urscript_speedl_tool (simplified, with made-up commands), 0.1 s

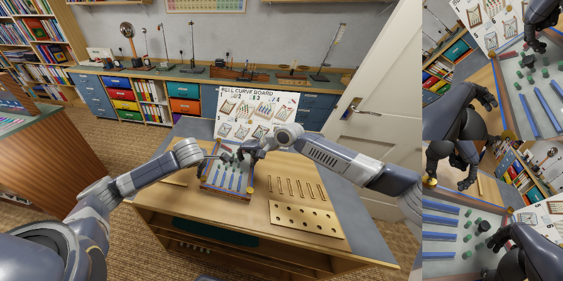R 157 490 432, 0 100 0, -68 1 73, 34, tips 15 22 124, 23 71 125, 6 70 125, -10 40 66, -21 39 59. L -37 487 386, 0 100 0, -7 0 -100, 46, tips 7 -12 124, 24 -73 125, 6 -73 125, -10 -40 66, -21 -39 59. Base. Camera 564, 0 65 76, 100 0 0

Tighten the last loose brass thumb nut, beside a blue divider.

right: speedl(in_tool([0.000, 0.000, 0.000, 0.00, 0.00, 0.00]), a=5)
right: rq_move(161)
right: set_thumb([0.000, 0.000, 0.000])
right: set_index([0.000, 0.000, 0.000])
right: set_middle([0.000, 0.000, 0.000])
right: set_ring([0.000, 0.000, 0.000])
right: set_little([0.000, 0.000, 0.000])
left: speedl(in_tool([0.062, 0.052, 0.000, 0.05, -0.02, -0.11]), a=5)
left: rq_move(163)
left: set_thumb([0.017, -0.023, 0.007])
left: set_index([0.000, 0.000, 0.000])
left: set_middle([0.000, 0.000, 0.000])
left: set_ring([0.000, 0.000, 0.000])
left: set_little([0.000, 0.000, 0.000])
set_base([0.000, 0.000, 0.00])
